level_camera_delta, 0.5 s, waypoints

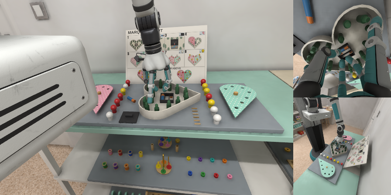R 33 297 561, 13 99 -1, 98 -13 -12, 21, tips 0 -18 147, 101 -33 139, 10 15 147, -11 16 147, -102 -33 138. Base. Camera 1179, -4 52 85, 100 8 0

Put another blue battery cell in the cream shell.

R388494513497435513499t500500500i511497491m500500500r501500500l491498493 B500500500
